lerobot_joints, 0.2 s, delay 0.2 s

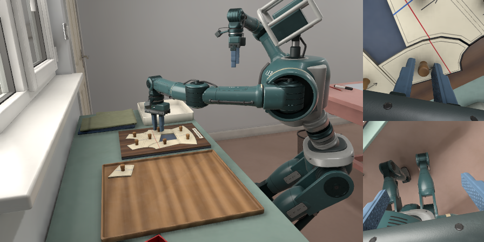R joints 145 49 -98 117 -42 103 -108, 281 -178 294, 0 0 -100, 0 -100 0, 110. L joints 90 5 -89 47 -90 90 -64, 597 45 32, 0 -1 -100, 96 -29 1, 26. Torso joints 243. Base. Camera 90 1295 495, 29 -91 -31, -96 -29 -5
{"right_j1.pos": 145.4, "right_j2.pos": 48.5, "right_j3.pos": -97.8, "right_j4.pos": 116.8, "right_j5.pos": -41.6, "right_j6.pos": 103.3, "right_j7.pos": -108.3, "right_grip.pos": 100, "left_j1.pos": 89.8, "left_j2.pos": 4.8, "left_j3.pos": -89.1, "left_j4.pos": 47.1, "left_j5.pos": -90.4, "left_j6.pos": 89.9, "left_j7.pos": -64.4, "left_grip.pos": 24, "t1.pos": 243.3, "forward.pos": 0.0, "left.pos": 0.0, "turn_left.pos": 0.0}

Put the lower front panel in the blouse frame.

{"right_j1.pos": 145.4, "right_j2.pos": 48.4, "right_j3.pos": -97.8, "right_j4.pos": 116.8, "right_j5.pos": -41.6, "right_j6.pos": 103.3, "right_j7.pos": -108.3, "right_grip.pos": 100, "left_j1.pos": 93.1, "left_j2.pos": 7.6, "left_j3.pos": -87.8, "left_j4.pos": 49.4, "left_j5.pos": -89.0, "left_j6.pos": 93.3, "left_j7.pos": -64.9, "left_grip.pos": 39, "t1.pos": 243.3, "forward.pos": 0.0, "left.pos": 0.0, "turn_left.pos": 0.0}
